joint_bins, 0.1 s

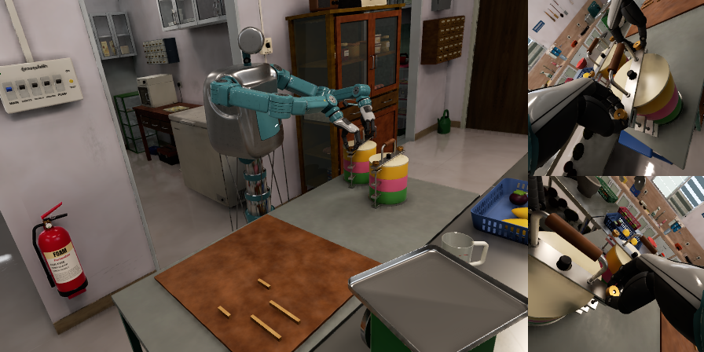R joints 84 10 -97 84 44 -81 94, 545 -15 198, 0 1 -100, 98 -22 0, 15, tips 13 32 123, 24 61 125, 6 63 125. L joints 55 33 -44 80 68 -69 -23, 567 184 198, 1 0 -100, -62 78 0, 15, tips 15 -32 124, 25 -63 125, 6 -61 125. Torso joints 395. Base. Camera 985 -1461 714, -50 78 -38, 86 49 -11

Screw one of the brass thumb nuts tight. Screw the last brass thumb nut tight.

128 128 128 128 128 128 128 1 128 128 128 128 128 128 128 128 128 128 128 128 128 128 129 128 1 128 128 128 128 128 128 128 128 128 128 128 128 128
